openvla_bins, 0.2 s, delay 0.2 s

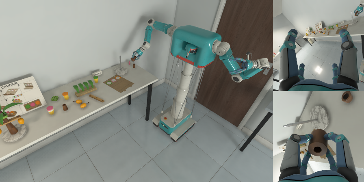R -25 -405 1978, -66 58 48, 53 81 -26, 42, tips 0 -28 122, 28 0 122, 0 28 122, -28 0 123. L 755 -196 1271, -99 6 11, 2 -78 62, 126, tips 0 73 123, 73 0 123, 0 -73 123, -73 0 123. Base. Camera 1163, 2 -77 -64

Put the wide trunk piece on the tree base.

96 110 119 126 157 112 55 128 128 128 128 128 128 128 128 128 128 128 128 128 128 128 128 128 128 255 128 128 128 128 128 128 128 128 128 128 128 128 128 128 128
